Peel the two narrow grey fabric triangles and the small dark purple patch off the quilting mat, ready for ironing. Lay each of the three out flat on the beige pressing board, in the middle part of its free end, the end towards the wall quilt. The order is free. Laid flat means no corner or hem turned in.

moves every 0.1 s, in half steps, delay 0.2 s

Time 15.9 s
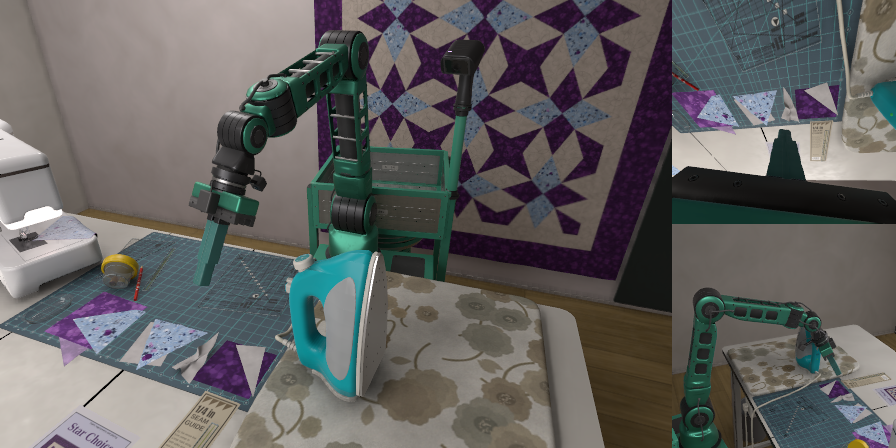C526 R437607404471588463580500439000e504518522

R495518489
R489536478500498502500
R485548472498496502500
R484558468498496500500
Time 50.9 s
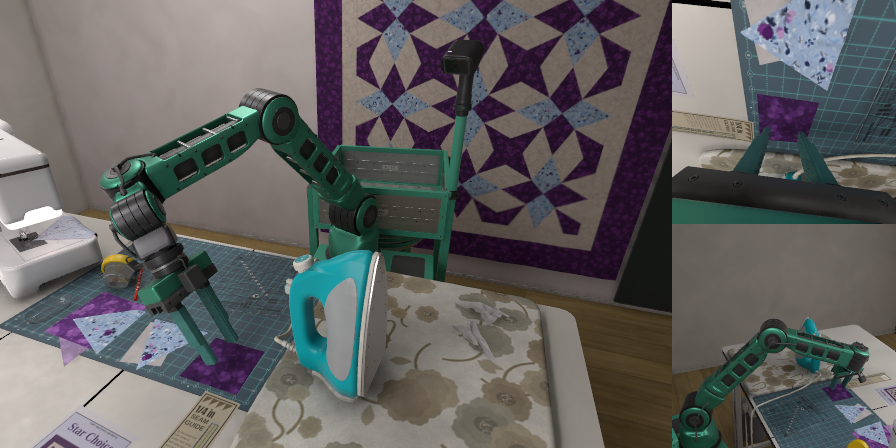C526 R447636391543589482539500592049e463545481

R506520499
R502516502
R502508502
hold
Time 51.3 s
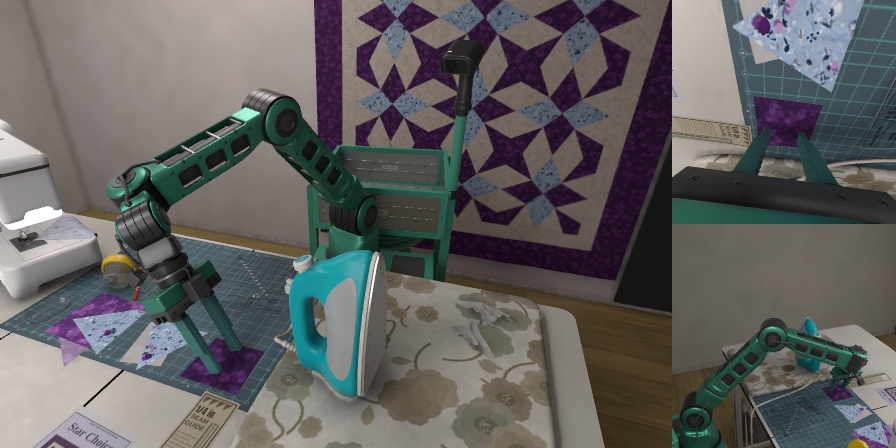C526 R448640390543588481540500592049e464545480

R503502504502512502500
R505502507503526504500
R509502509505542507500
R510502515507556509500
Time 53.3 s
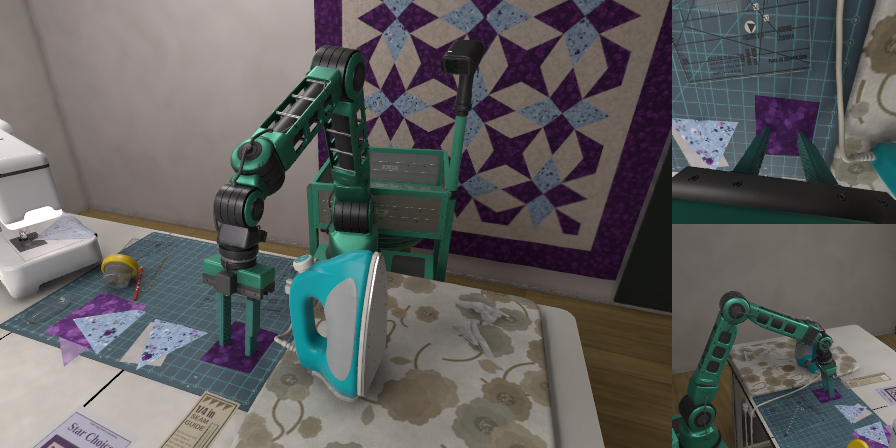C526 R451642400491598483591501458050e501525497

R507476511498480500500
R512480518498460500472
R513486524496448500500
R517488526494442499500
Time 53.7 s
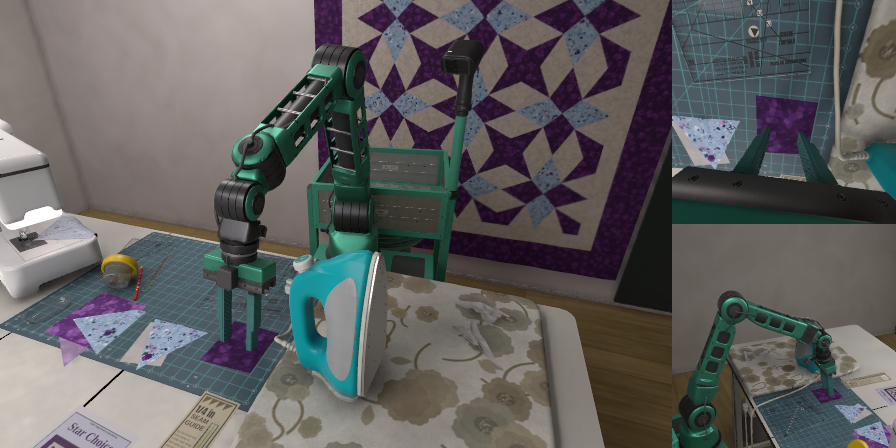C526 R452639401493598482593500463049e501524499

R523492525494440499500
R532492520494440499500
R545494514496446500500
R552494506496452500500
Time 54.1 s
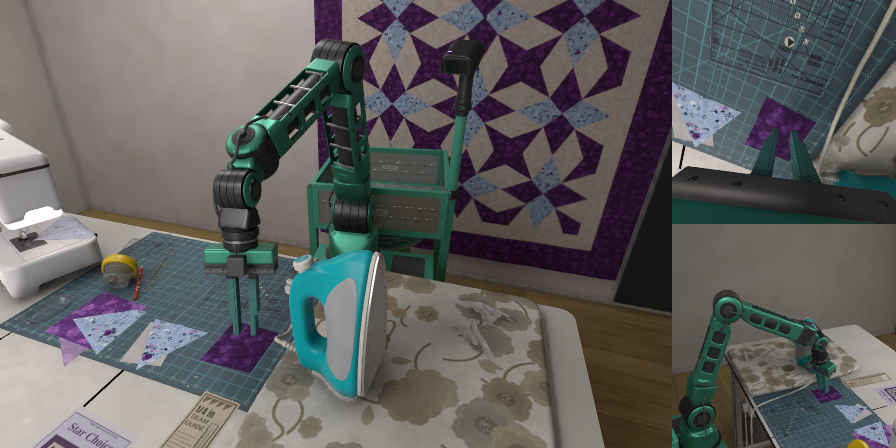C526 R455637406501597477600500504021e501522505

R540498501498468500500
R518502500498486500500
R508500501
hold
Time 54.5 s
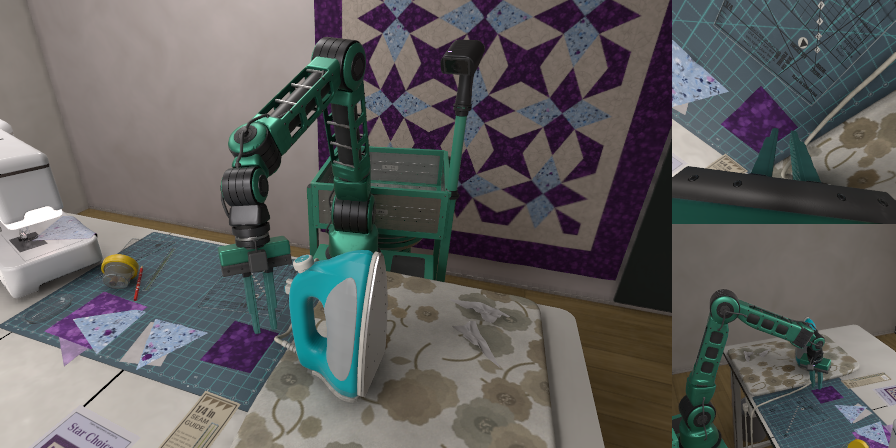C526 R464637407509597476593500537021e501521508

R502498502500500500500
hold
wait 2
R500506502500494500500
R500516502500490500500
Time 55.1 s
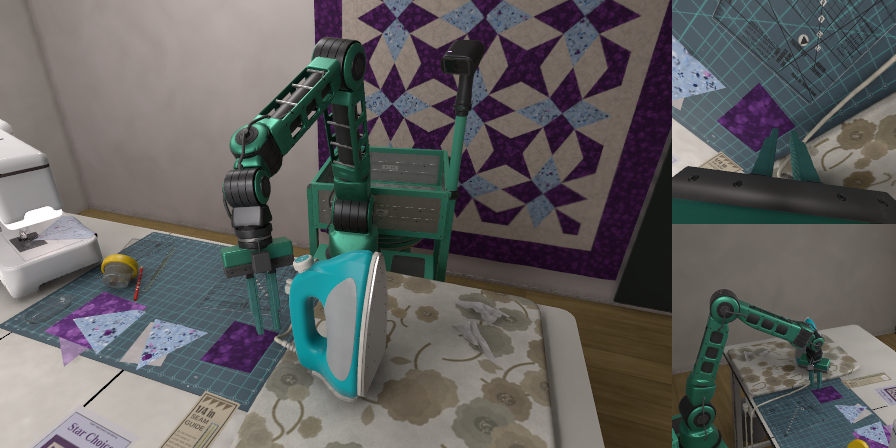C526 R465637407510597476592500539021e501521508

R500522502500492500500
R500518504
R500512504
hold
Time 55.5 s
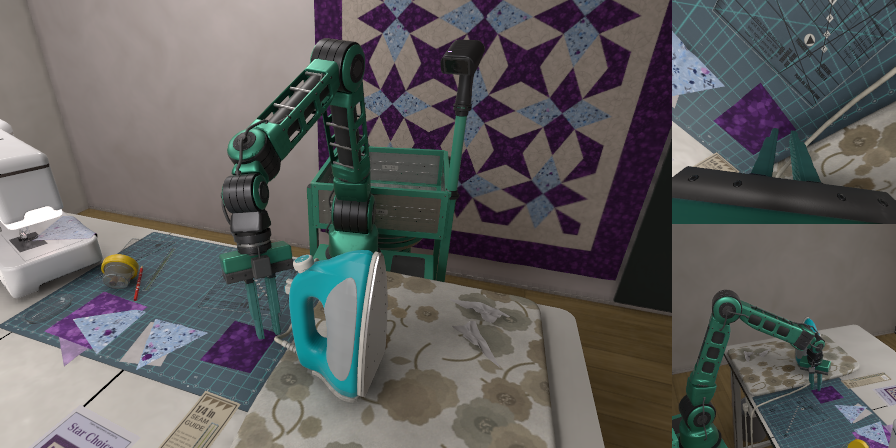C526 R465640407511597477590500543021e501522505

hold
R502500502500500500490
R502500502500500500490
R500500502500500500490
R500500502500500500494
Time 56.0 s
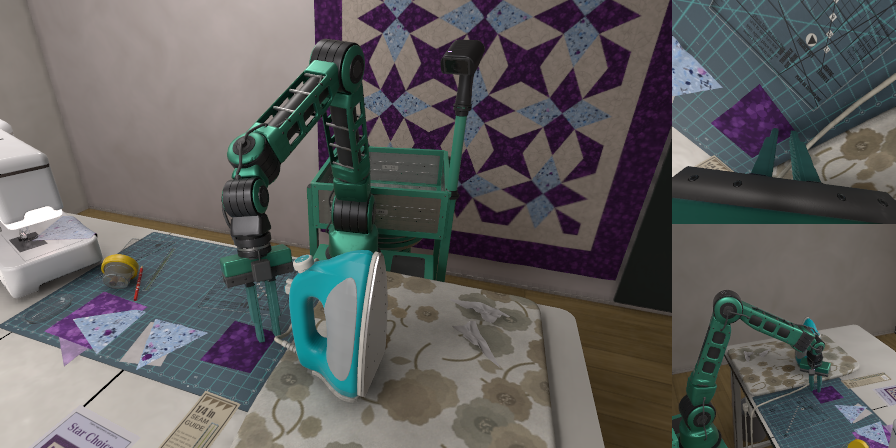C526 R465642407511597477590500543021e500522505

R500500502500500500494
R502500502500500500495
hold
hold
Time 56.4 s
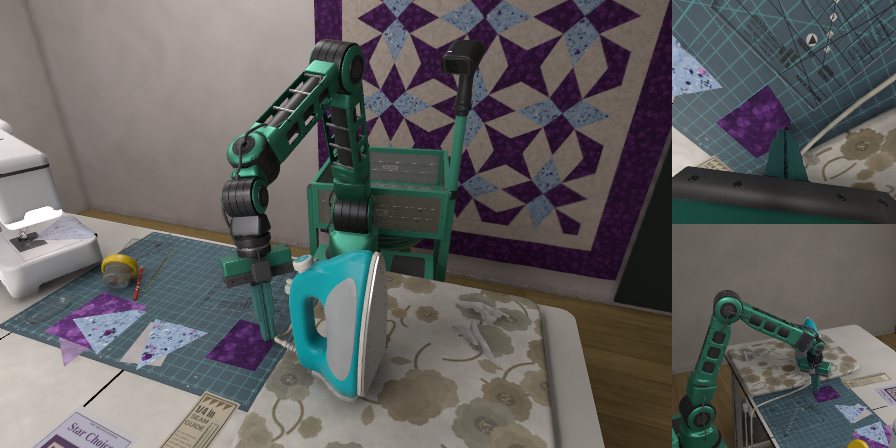C526 R465642407511597477590500543001e500522505

R496496500
R488488497
R477474491
R464458485
R456448480
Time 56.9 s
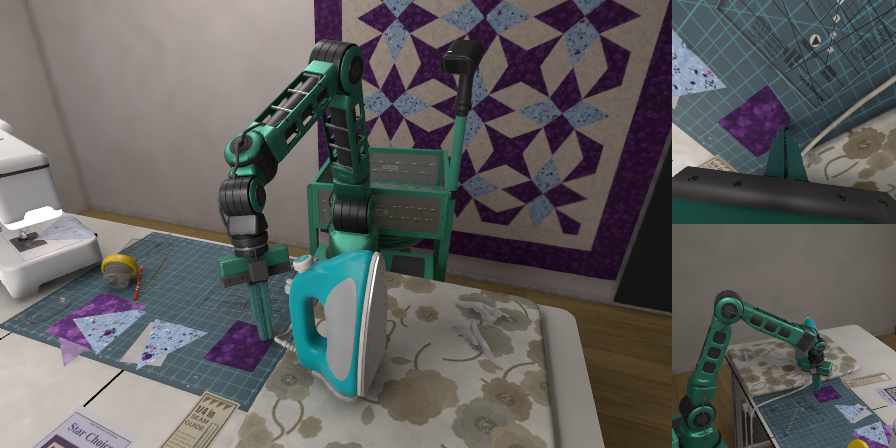C526 R463640406511597477590500543001e500522504

R452446480
R452446478
R450448480
R452446480
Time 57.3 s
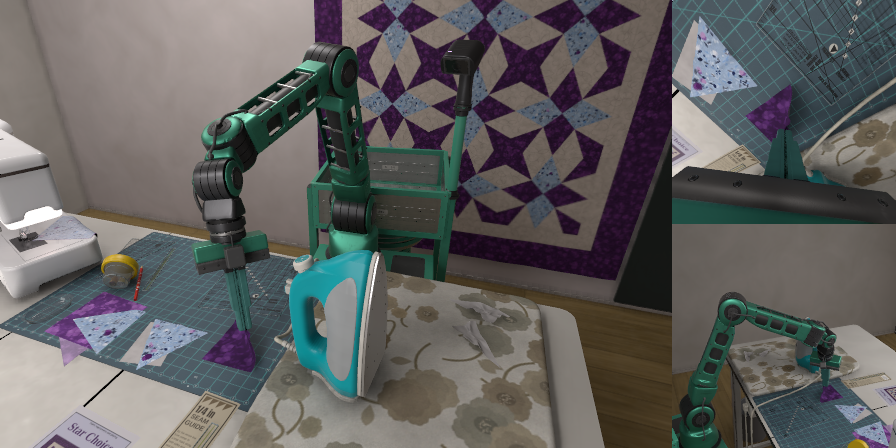C526 R453630402511597477590500543001e496524502

R454444480
R467438486
R485430494
R509428507
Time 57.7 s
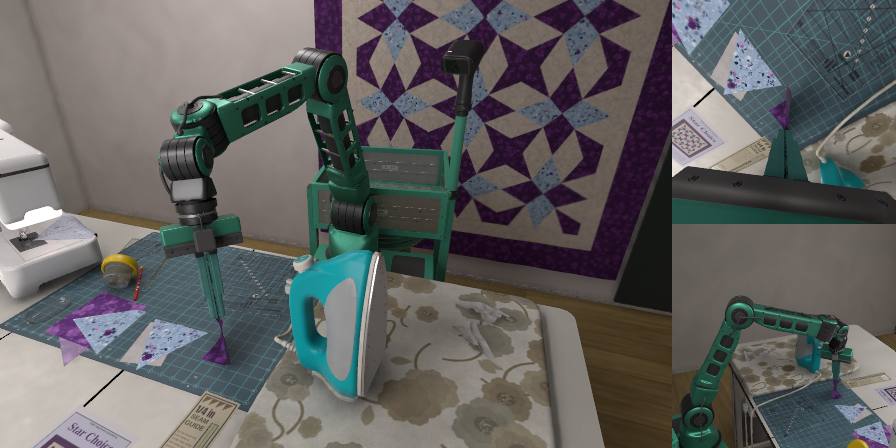C526 R444618397511597477590500543001e490526498

R532436518
R540450519
R532466516
R519480510
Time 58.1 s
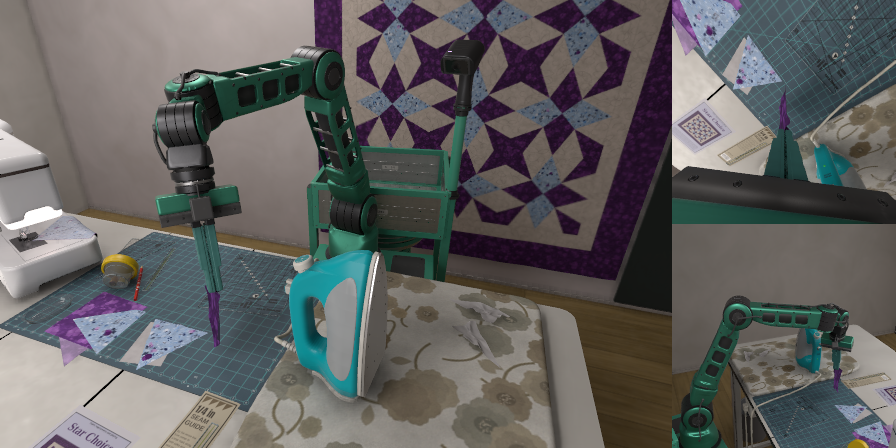C526 R447605399511597477590500543001e488525501

hold
hold
hold
hold
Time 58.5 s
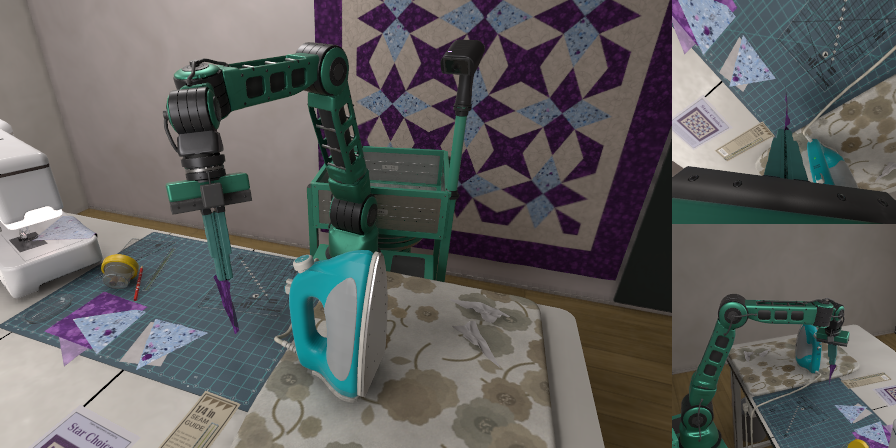C526 R450601400511597477590500543001e491524505

hold
hold
R501498504
hold
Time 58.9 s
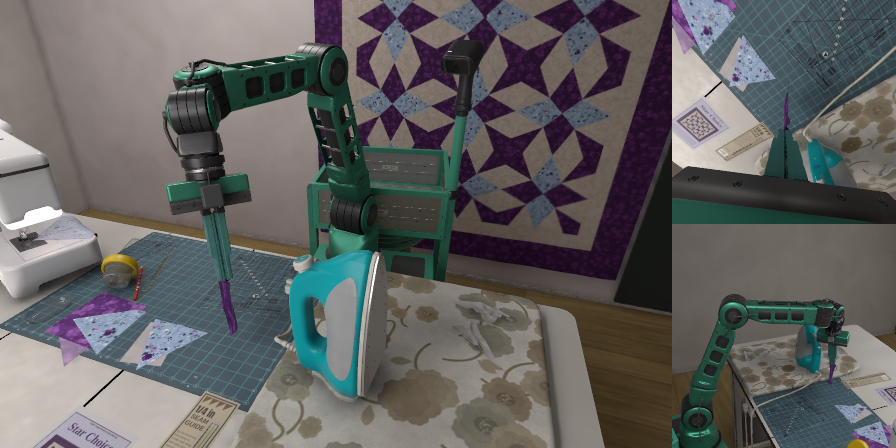C526 R450601400511597477590500543001e491524505

hold
hold
hold
hold
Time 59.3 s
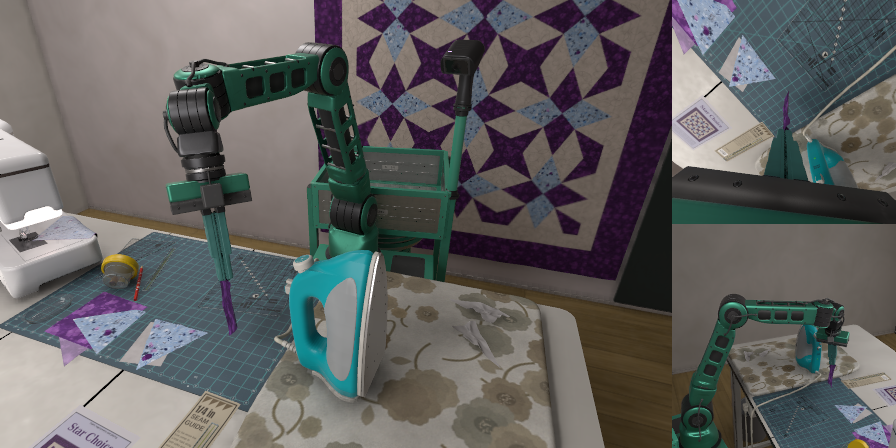C526 R450601400511597477590500543001e491524505

hold
hold
hold
hold
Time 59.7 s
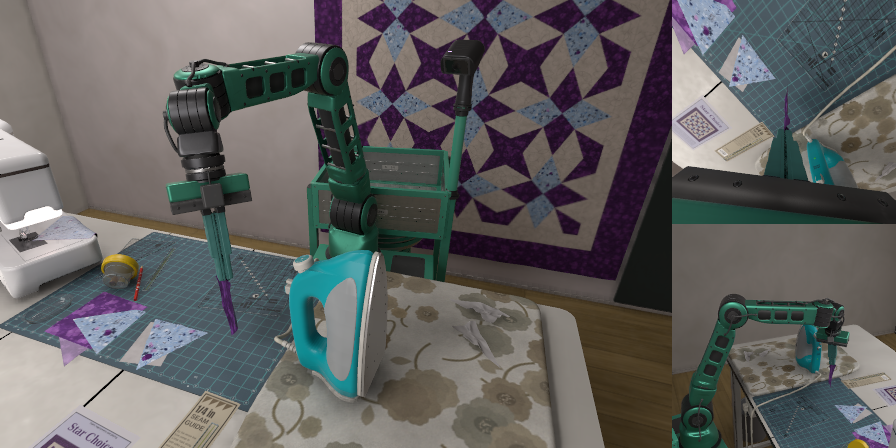C526 R450601400511597477590500543001e491524505

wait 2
R507492511500502500500
R515486524500504500500
R529472544500508500500
R543464560500512500500
R558460568500516502500
R568466567500520500500
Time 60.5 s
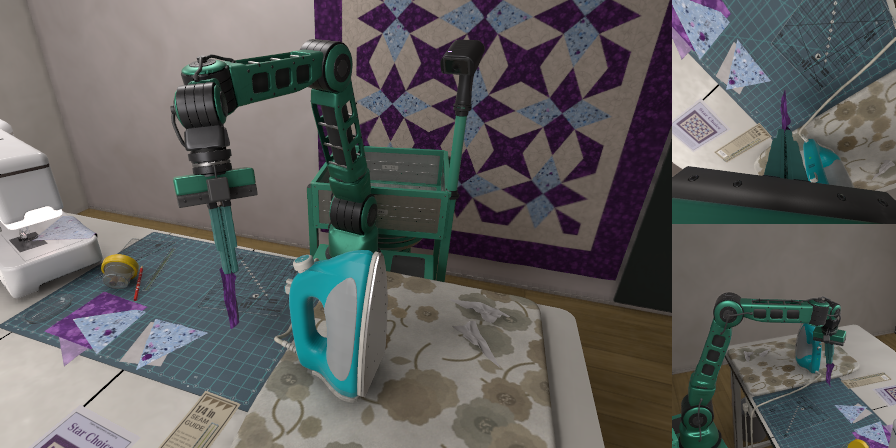C526 R453599405510597477591500540001e494521510

R585472561500522500500
R591486548500522500500
R601500531502520500500
R600512519502520500500
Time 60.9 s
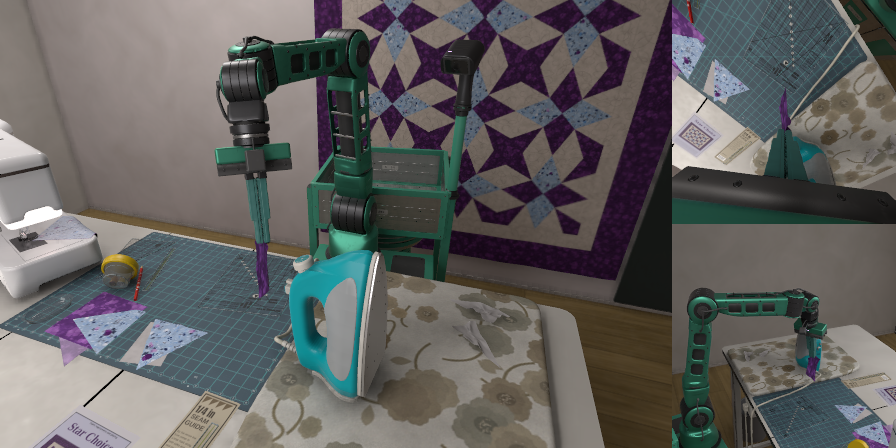C526 R467592418507597475596500527001e506517530

R604522507500518500500
R604524505500516500500
R598534502500514500500
R592542503500512500500
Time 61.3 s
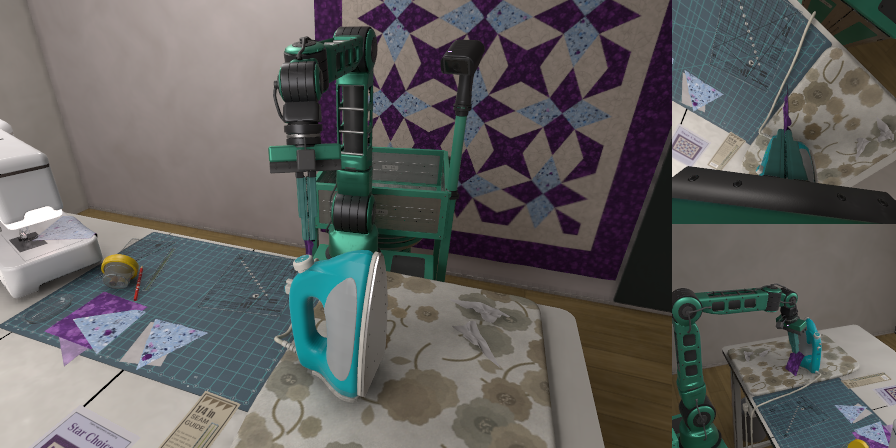C526 R489594422503597474599501513001e512516543

R580548504
R570552503
R564550504
R566552504
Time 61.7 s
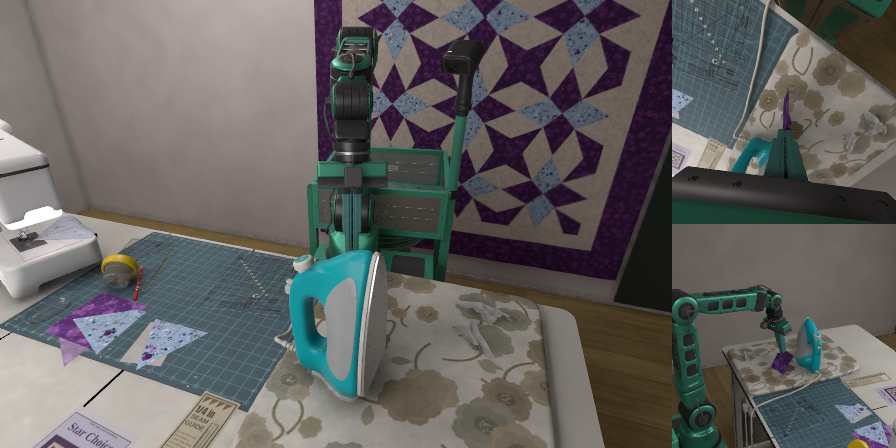C526 R508603423500597475600501505001e513516545

R564548506
R564548506
R562546506
R564548506
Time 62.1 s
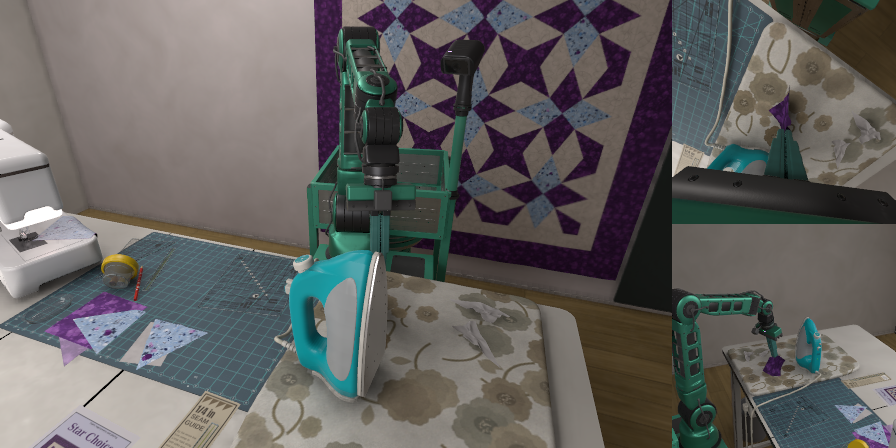C526 R522615423500597475600501505001e514516543

R562546506
R564548506
R560544503
R554538505
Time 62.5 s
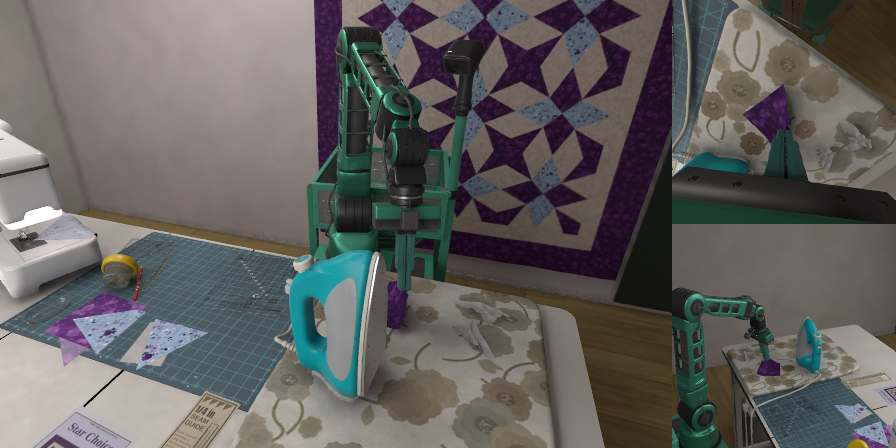C526 R537627424500597474600501505001e515516536

R546530504
R536520504
R528514503
R524510503
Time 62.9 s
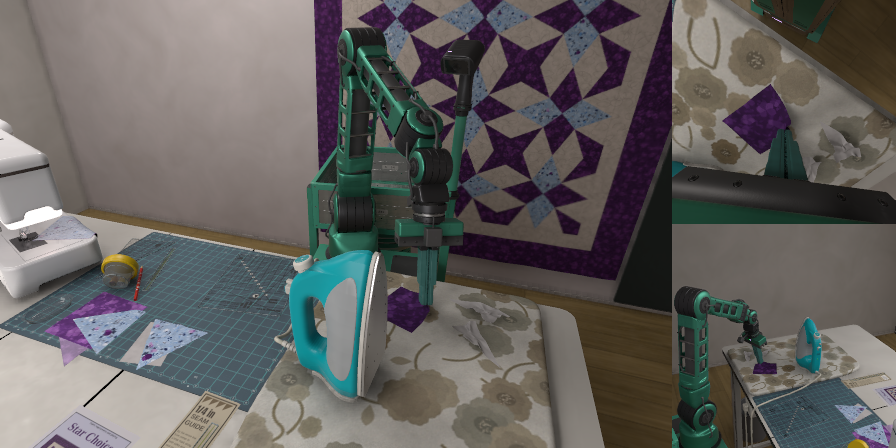C526 R546634424500597475600501505001e516517531

hold
R504500502500500500520
hold
hold
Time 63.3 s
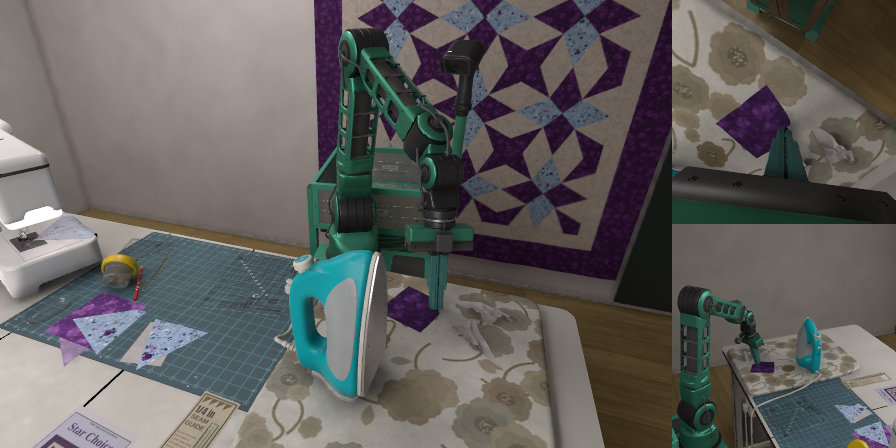C526 R551637424500597474600501505001e516517528

hold
hold
hold
hold
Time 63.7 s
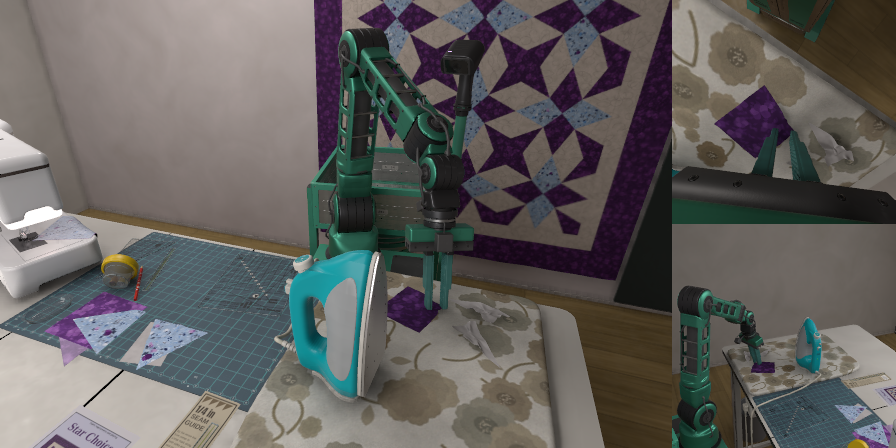C526 R551637424500597474600501505021e516517528

hold
R501486506
R501470510
R498442520
R492422529500500500540
R486412547500500500540
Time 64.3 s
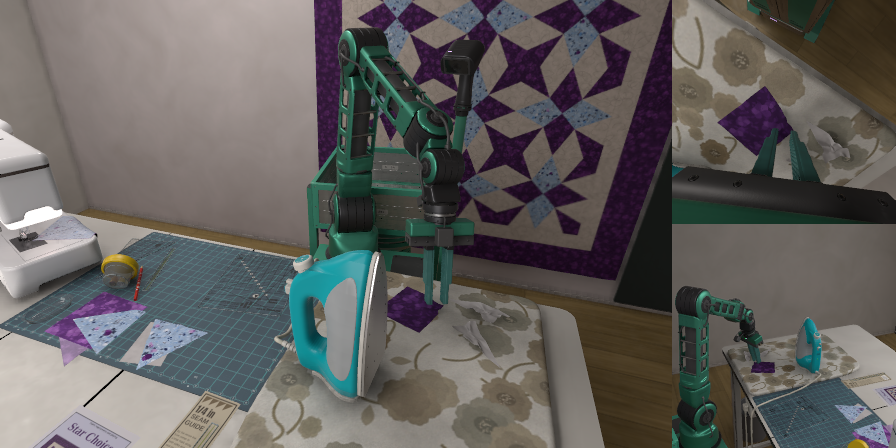C526 R551633426500597475600501505021e516517530

R479410558500500500540
R478416562500500500540
R479426558500500500540
R485448542500500500540
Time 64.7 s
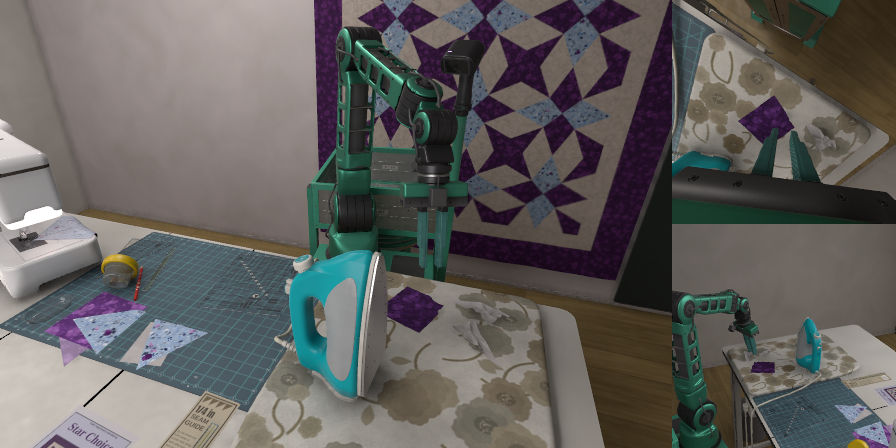C526 R548614435501597474600501505033e514517547

R491466527502500500529
R496484514
R499494506
hold
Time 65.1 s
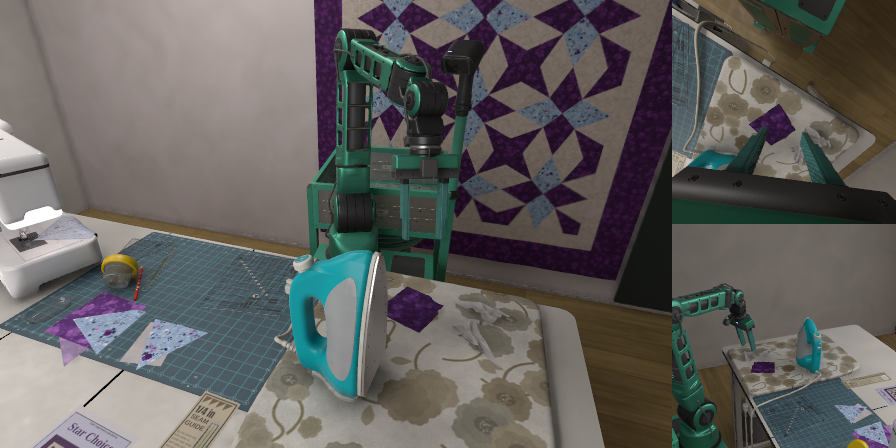C526 R545605443501597474600500505073e513518561

hold
hold
hold
hold
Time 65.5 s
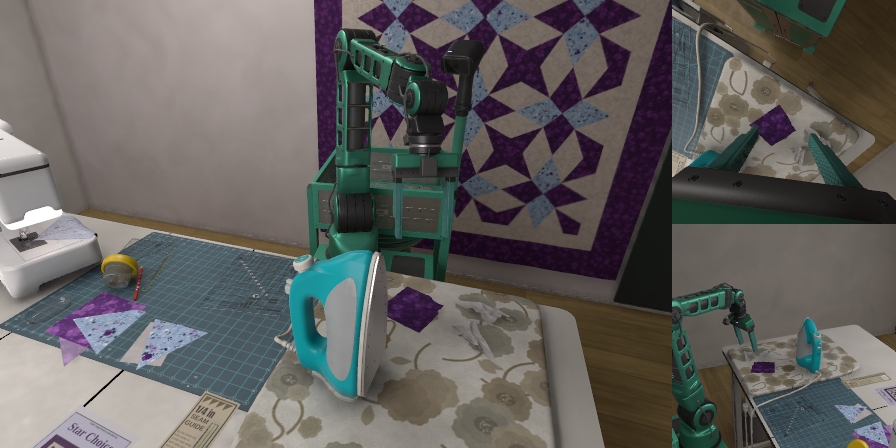C526 R544604443501597475600501505090e513518561

hold
hold
hold
hold
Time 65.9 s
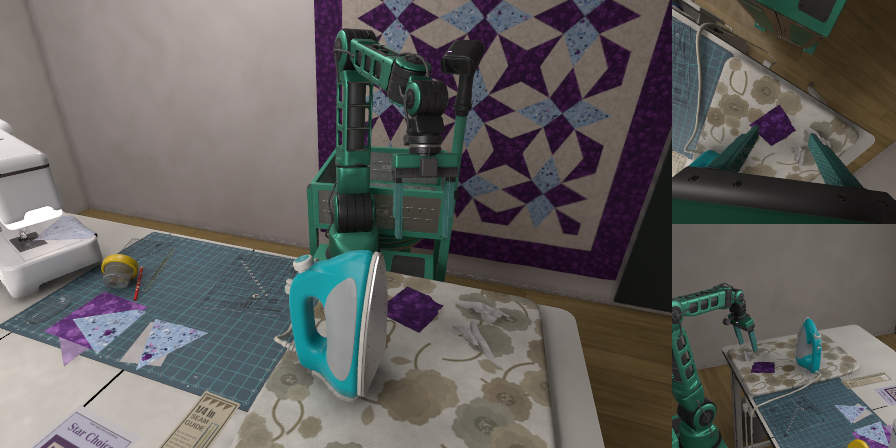C526 R544604443501597475600501505090e513518561

done
